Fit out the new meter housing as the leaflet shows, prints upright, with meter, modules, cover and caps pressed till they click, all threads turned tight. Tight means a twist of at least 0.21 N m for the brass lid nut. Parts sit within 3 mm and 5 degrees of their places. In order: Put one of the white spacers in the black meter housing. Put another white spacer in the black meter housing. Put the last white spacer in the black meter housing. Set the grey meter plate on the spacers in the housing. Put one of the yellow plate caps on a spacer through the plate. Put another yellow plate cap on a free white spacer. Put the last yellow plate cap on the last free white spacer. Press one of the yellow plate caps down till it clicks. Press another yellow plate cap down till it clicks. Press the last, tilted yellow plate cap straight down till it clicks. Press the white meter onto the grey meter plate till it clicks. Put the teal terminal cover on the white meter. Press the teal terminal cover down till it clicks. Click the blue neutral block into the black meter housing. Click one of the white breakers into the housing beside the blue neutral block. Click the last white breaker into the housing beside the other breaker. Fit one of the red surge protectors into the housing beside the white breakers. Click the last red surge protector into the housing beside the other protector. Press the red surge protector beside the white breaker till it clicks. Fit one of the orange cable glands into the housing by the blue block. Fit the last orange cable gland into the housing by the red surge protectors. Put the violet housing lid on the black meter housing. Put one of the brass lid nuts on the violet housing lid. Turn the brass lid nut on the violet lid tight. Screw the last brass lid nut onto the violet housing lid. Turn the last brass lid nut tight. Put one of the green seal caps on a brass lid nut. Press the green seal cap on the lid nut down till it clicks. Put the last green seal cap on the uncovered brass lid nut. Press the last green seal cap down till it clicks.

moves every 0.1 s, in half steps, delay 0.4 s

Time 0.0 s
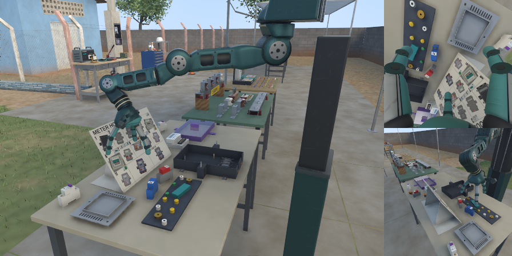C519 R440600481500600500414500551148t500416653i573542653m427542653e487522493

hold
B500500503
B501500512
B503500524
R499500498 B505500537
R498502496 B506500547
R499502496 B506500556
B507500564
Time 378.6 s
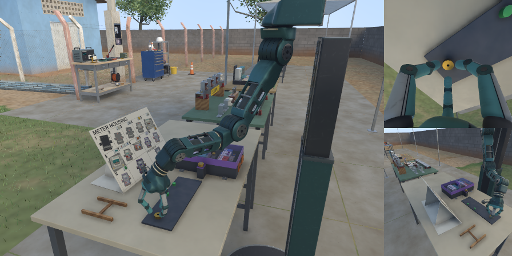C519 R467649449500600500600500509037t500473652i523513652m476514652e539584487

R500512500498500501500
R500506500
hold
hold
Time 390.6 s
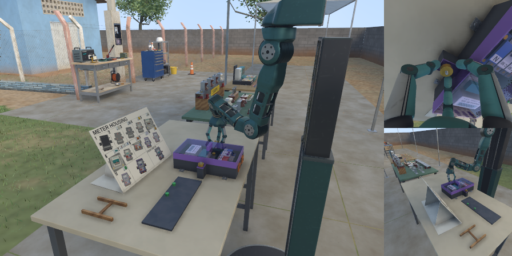C519 R537640587496599490465489407038t500473652i524514653m476514653e572599527

R466498449m501499499
R497498440
R528498462
R542502508
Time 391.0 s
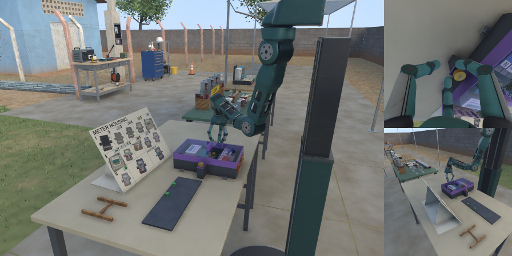C519 R535641596496599489464488407038t500473652i523514652m476514653e568598533

R534502551
R500500558
R469500536m508495498
R455500490
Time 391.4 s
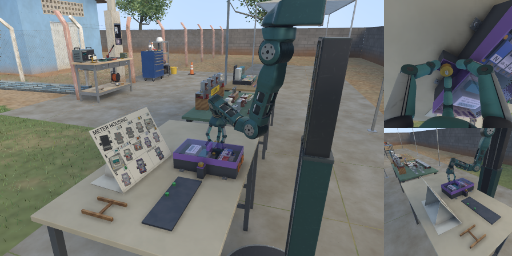C519 R537641587496599490465489407038t500473652i524514653m476514652e572599527

R466500449m501499500
R497500440
R528498462
R543500510
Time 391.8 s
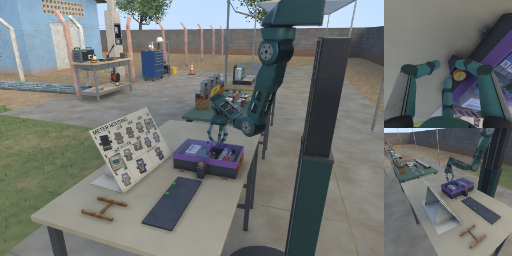C519 R535641596496599489464488407038t500473652i523514652m476514652e568598533

R534502551
R500502558
R467502537m509495498
R455498490
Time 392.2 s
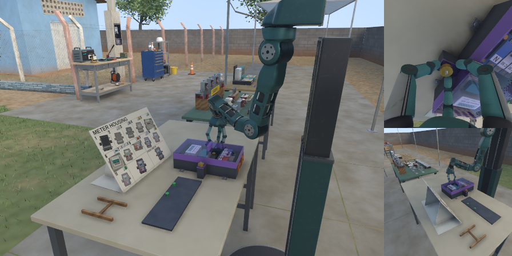C519 R537641587496599490464489407038t500473652i524514653m476514652e573599527

R466498449m501499500
R497500440
R528498462
R542500508
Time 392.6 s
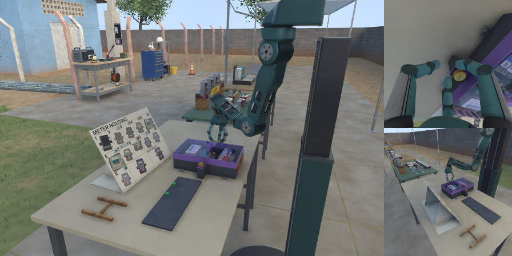C519 R535641596496599489464488407038t500473652i523514652m476514653e568598533

R534502551
R500502558
R467502537m508495497
R455500490
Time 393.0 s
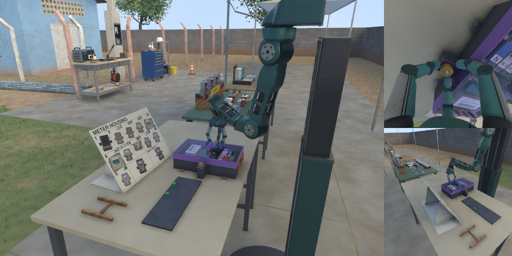C519 R537641587496599490465489407038t500473652i524514653m476514653e572599527

R466498449m501499499
R497498440
R528498462m499500501
R542502508
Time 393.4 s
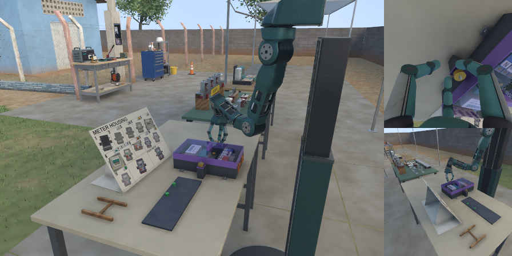C519 R535641596496599489464488407038t500473652i523514652m476514652e568598533

R534502551
R500502558m503498499
R467500537m509495497
R455498490
